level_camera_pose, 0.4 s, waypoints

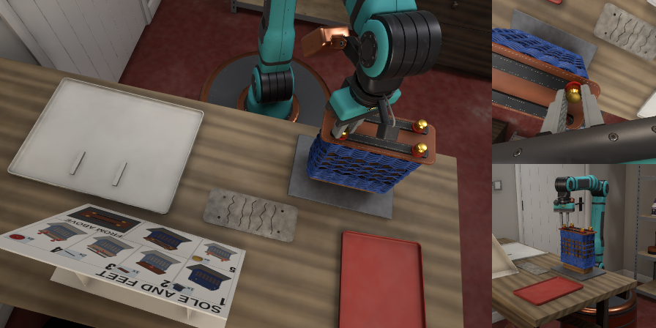R 222 556 327, 0 100 0, -92 -1 -38, 21. Base. Camera 826, 4 91 40, 100 -5 0
R555639332500600500408499462021 B500500500

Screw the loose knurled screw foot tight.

R555639332500600500465500406031
